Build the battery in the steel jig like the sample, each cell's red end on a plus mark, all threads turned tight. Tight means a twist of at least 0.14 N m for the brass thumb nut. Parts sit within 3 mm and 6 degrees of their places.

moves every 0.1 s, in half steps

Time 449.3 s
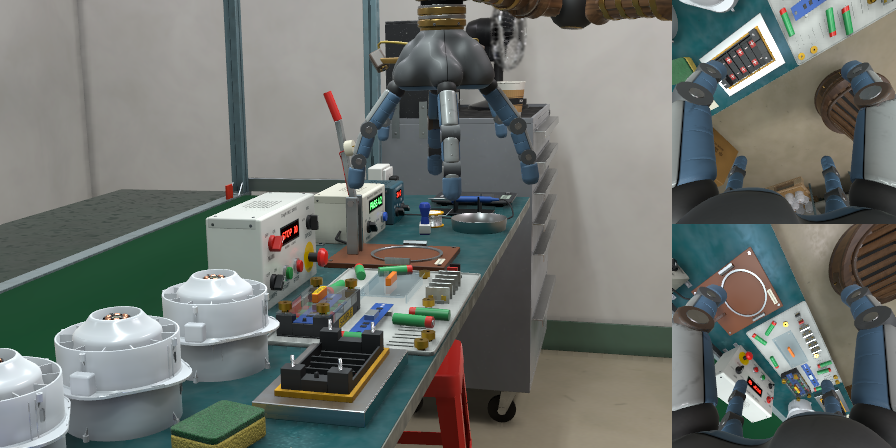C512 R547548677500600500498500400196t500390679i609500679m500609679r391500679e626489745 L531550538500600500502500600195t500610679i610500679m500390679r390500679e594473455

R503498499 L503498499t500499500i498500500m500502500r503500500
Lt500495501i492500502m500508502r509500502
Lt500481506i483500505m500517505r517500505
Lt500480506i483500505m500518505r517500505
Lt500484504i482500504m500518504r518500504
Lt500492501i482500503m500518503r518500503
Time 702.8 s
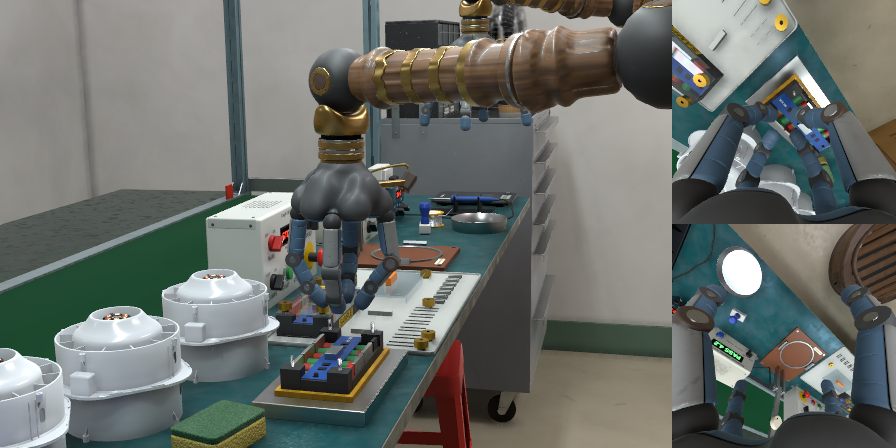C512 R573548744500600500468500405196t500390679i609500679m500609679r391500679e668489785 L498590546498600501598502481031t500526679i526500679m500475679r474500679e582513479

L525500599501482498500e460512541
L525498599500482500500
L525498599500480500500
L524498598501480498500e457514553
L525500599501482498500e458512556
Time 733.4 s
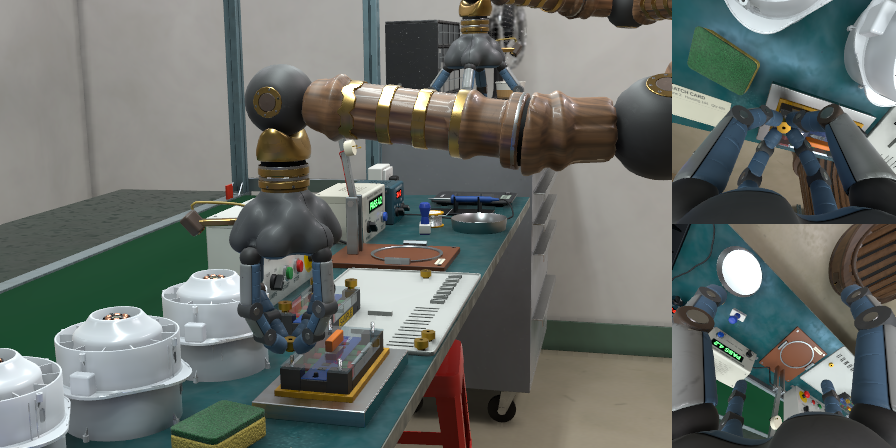C512 R573548744500600500468500405196t500390679i609500679m500609679r391500679e668489785 L482594513500600500428500569016t500518676i517502676m500482677r483501676e583532486

hold
hold
L503496502
hold
hold
hold
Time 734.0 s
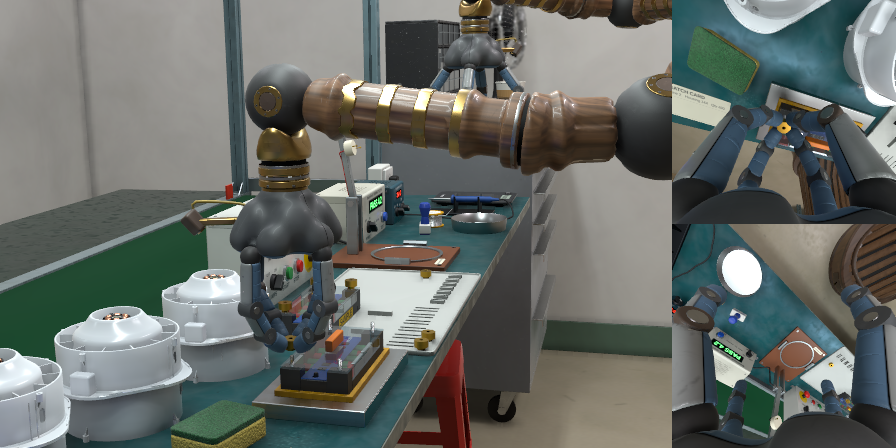C512 R573548744500600500468500405196t500390679i609500679m500609679r391500679e668489785 L482594513500600500428500569016t500518676i517502676m500482677r483501676e583532486

L502502501500494500500
L502506501500486500500
L502504501500484500500
L502502501500484500500
L502500501500484500500
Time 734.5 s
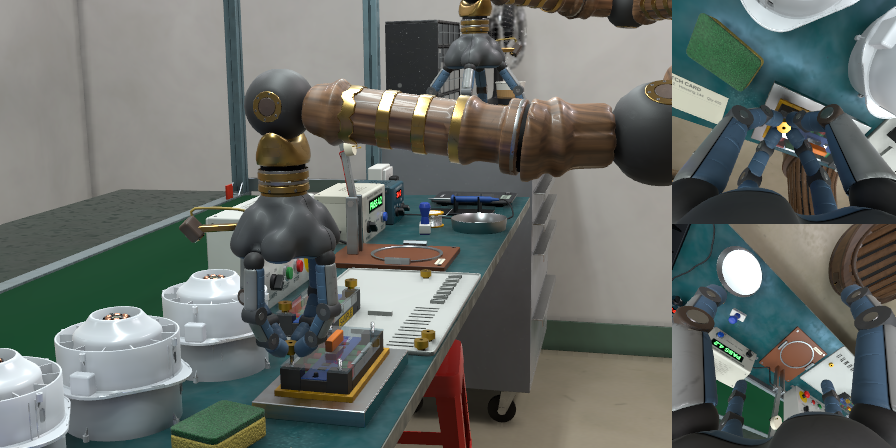C512 R572548744500600500468500405196t500390679i609500679m500609679r391500679e668489785 L482596513500600500419500559016t500518676i517502676m500482677r483501676e583533487

L503500499500484500500
L503500499m501502499
L504500500
L503500502
L502502501t500497499i492500495m500501499r508502496
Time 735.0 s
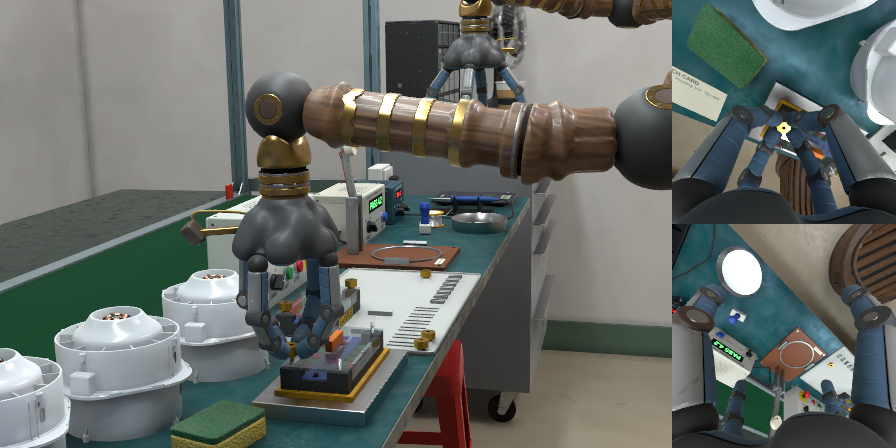C512 R573548744500600500468500405196t500390679i609500679m500609679r391500679e668489785 L482596513500600500416500555016t500518676i517502676m500482677r483501676e583535487

L502506501t500499500i494500497m500499500r506502497
L502508501
Lt500498499
hold
Lm500501500
Li493500496r507501496
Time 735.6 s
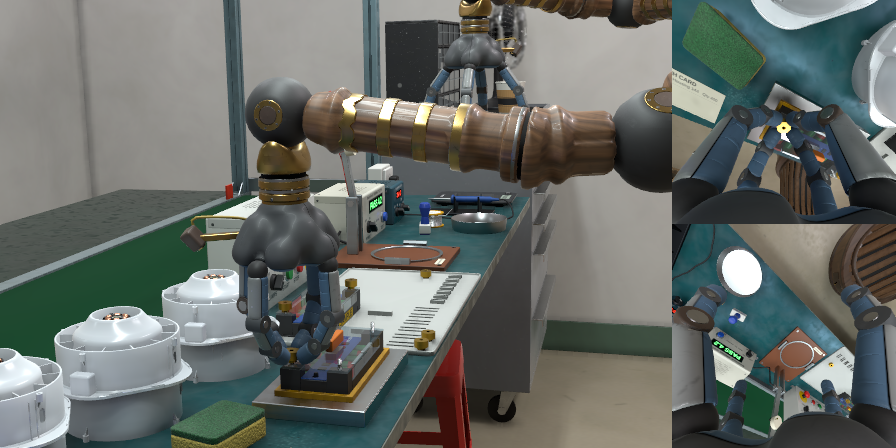C512 R573548744500600500468500405196t500390679i609500679m500609679r391500679e668489785 L482598513501600500416500555018t500518676i518501676m500481677r483501676e583535488

L501498498499506502500t500497498m500502499
L501498498499542502500i492501496r508501496e494482494
L502496501500578500500t500496498i491501495m500503499r509501495e492462486
L503496499500592500500i490501495r510501495e492462486
L501498498502594501500
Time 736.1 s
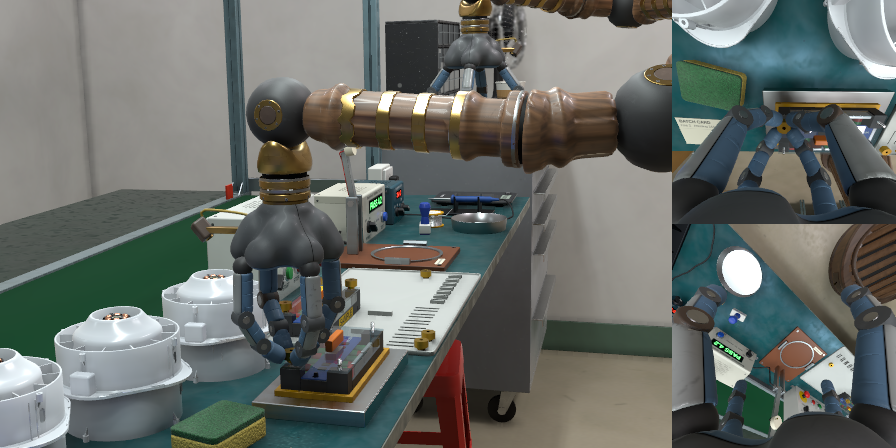C512 R573548744500600500468500405196t500390679i609500679m500609679r391500679e668489785 L482598513500600499453501588017t500517676i517501676m499481677r483501676e583529485

L501498498503594499500e492476495
L501496498500592500500r511500494
L503498499500592500500i491502495m501503499
L503498499500592500500e492478497
L501496498500592500500
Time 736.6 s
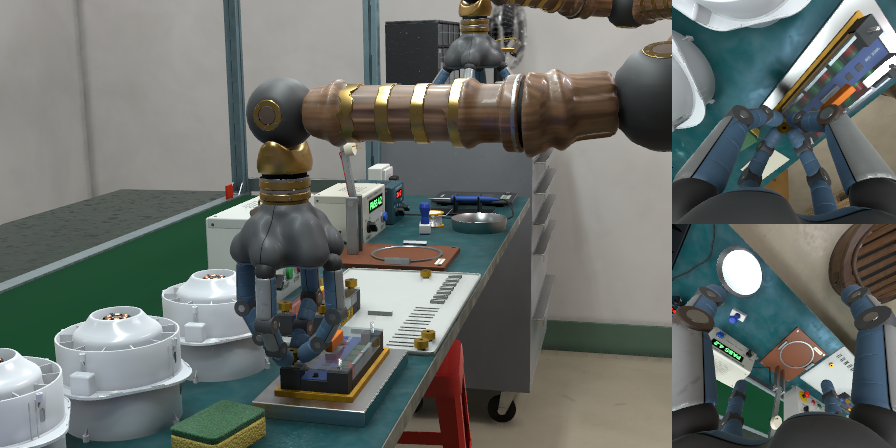C512 R572548744500600500468500405196t500390679i609500679m500609679r391500679e668489785 L482598513500600499548500588016t500518676i517502676m500482677r483501676e582524482

L500498500500592500500
L502498501502592501500t500495497i490500494e491482499
L502496501500594500500
L500498500500594500500
L500498500500592500500e489484502
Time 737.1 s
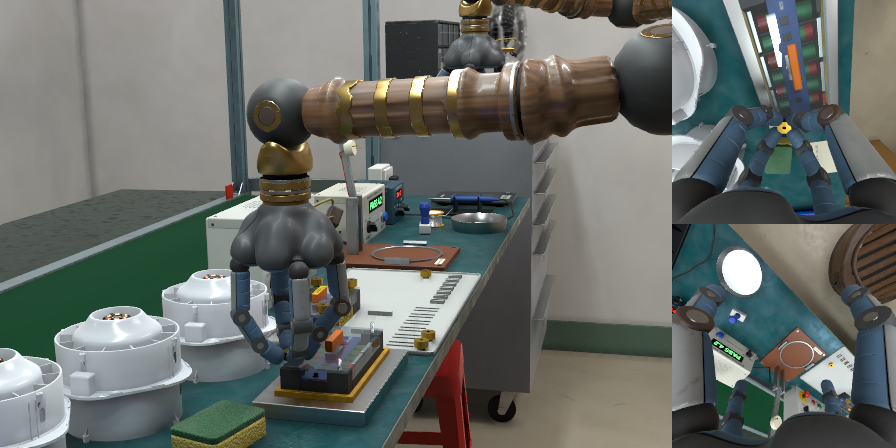C512 R573548744500600500468500405196t500390679i609500679m500609679r391500679e668489785 L482598513500600500599500516016t500518676i517502676m500482677r483501676e581519481

L501496498500592500500
L502496501500592500500e492484502
L500496500500592500500
L500496500500594500500e491486504
L502498501500594500500
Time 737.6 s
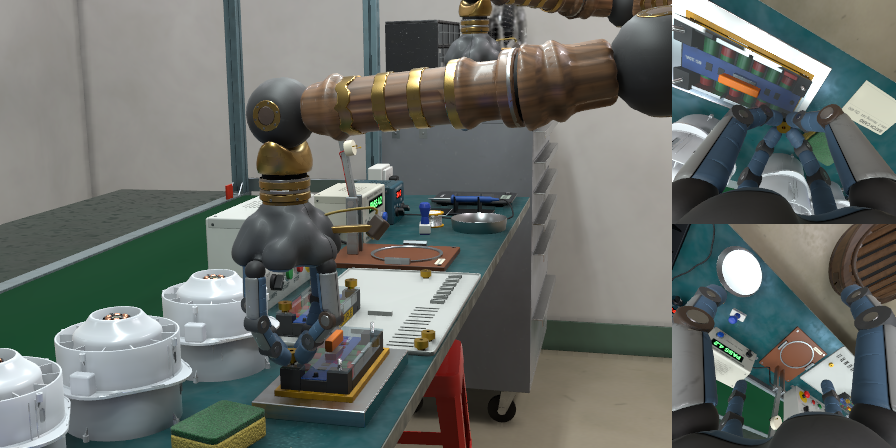C512 R573548744500600500468500405196t500390679i609500679m500609679r391500679e668489785 L482598513500600500574500432016t500518676i518502676m501482677r483501676e581515480

L502498501500592500500e491486504
L502496501500592500500
L502496501500592500500
L502498501500592500500m498502499e492488505
L502498501500592500500
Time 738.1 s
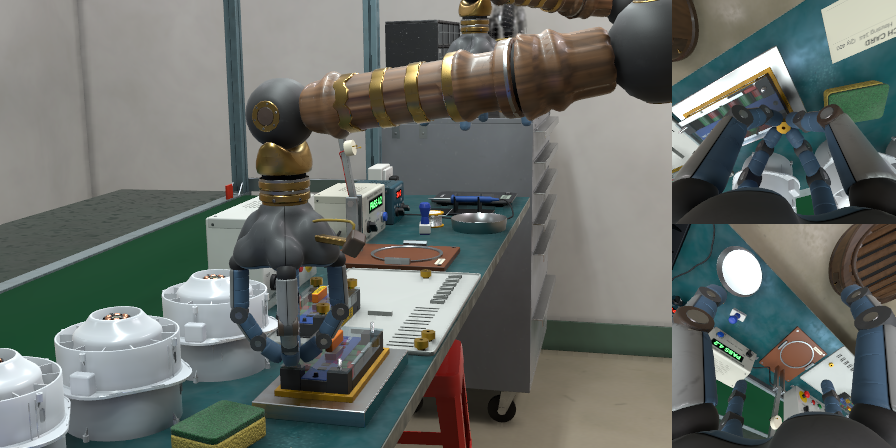C512 R572548744500600500468500405196t500390679i609500679m500609679r391500679e668489785 L482598513500600500493500400016t500517676i518502676m500482677r483501676e580511480

L502496501500594500500
L503496499500594500500e493488503
L503496499500592500500m500503498
L502496501500592500500
L502496501502592501500e492492505
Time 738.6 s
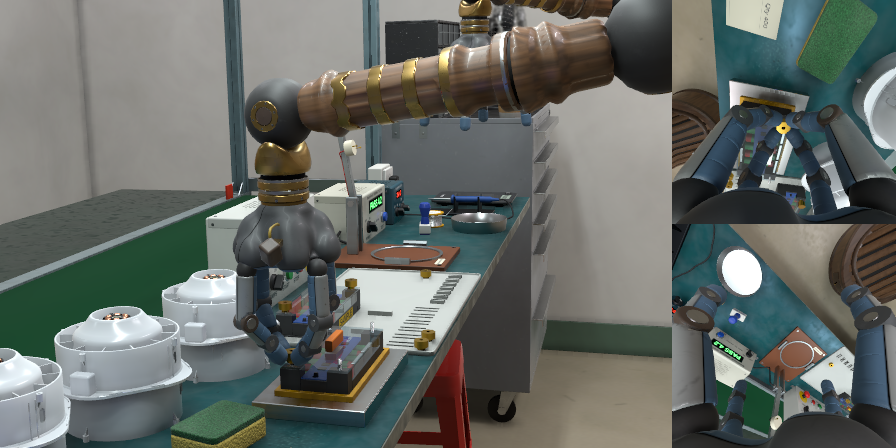C512 R572548744500600500468500405196t500390679i609500679m500609679r391500679e668489785 L482598513501600500417501444016t500517675i518501676m500481677r483501676e579509480

L502496501502592501500
L503496499499594502500
L503496499499594502500e496492502
L503496499500582500500
L503496499500548500500
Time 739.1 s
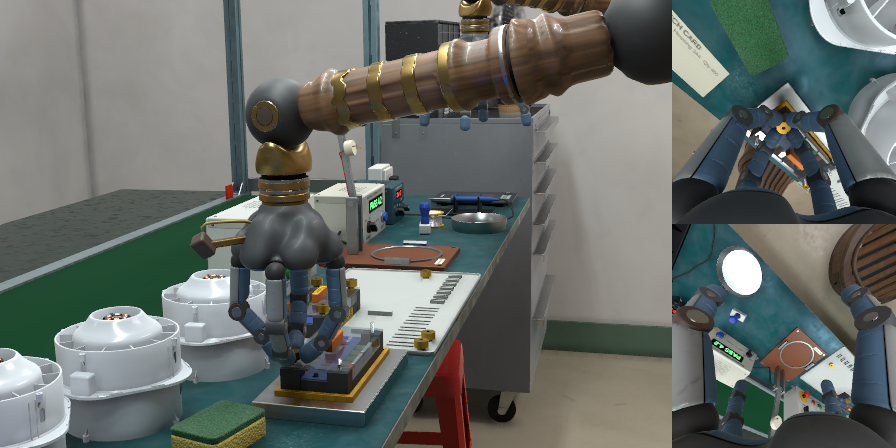C512 R573548744500600500468500405196t500390679i609500679m500609679r391500679e668489785 L482598513500600500403500522016t500517675i518501676m499481677r483501676e579507479

hold
hold
Li490501495
L502496501500496500500t500498499i495501497m500501499r505500497
L502494501500488500500t500501500i501500500m500499500r500500501
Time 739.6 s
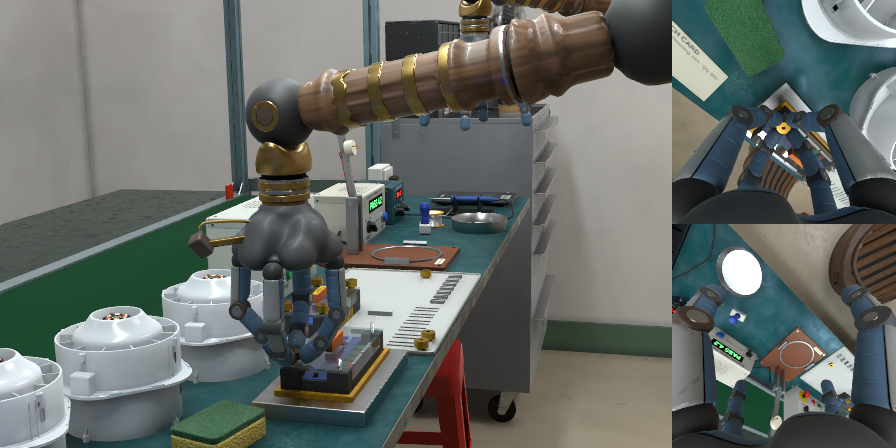C512 R573548744500600500468500405196t500390679i609500679m500609679r391500679e668489785 L482598513500600500403500522017t500517676i518501676m500481677r483500676e579507479

L503494499500456500500r499500500e495496504
L503496499500422500500t500501500i501500500m500499500
L502498501500408500500
L502498501500406500500
L503498499500406500500r501501499
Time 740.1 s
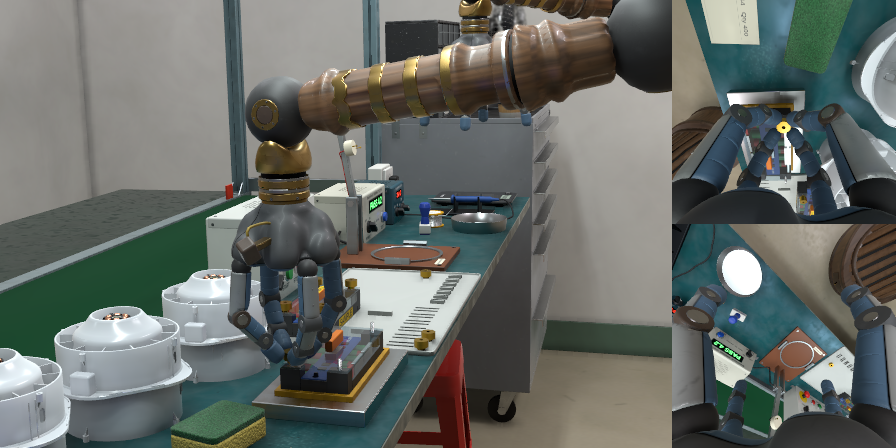C512 R572548744500600500468500405196t500390679i609500679m500609679r391500679e668489785 L482598513500600500410501456020t500519676i520502676m500480677r481500676e579509479

L502498501499406502500
L502498501498406499500i499500500
L503498499498406499500
L502498501500406500500e496510507
L503498502500406500500i499499499
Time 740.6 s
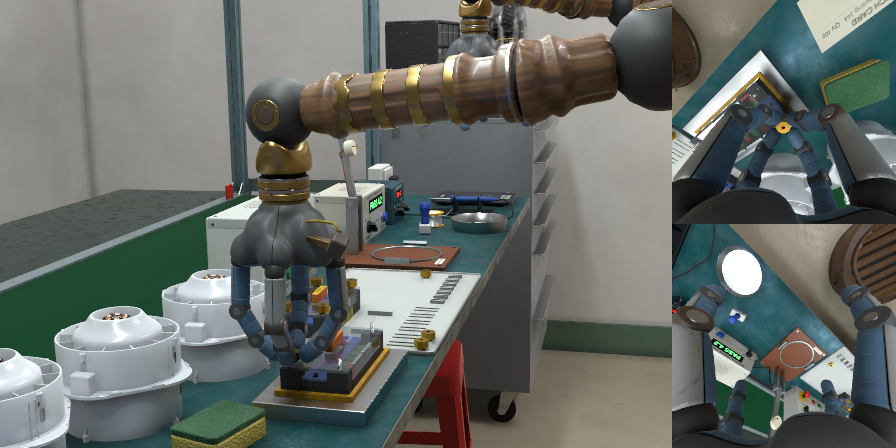C512 R572548744500600500468500405196t500390679i609500679m500609679r391500679e668489785 L482598513500600500489500401020t500519676i519502676m500479677r481501676e580513480

L502496501500406500500
L502498501500408500500i499499499e497512508
L502498501500408500500
L502498501500406500500
L502498501500406500500i498499499e495514508
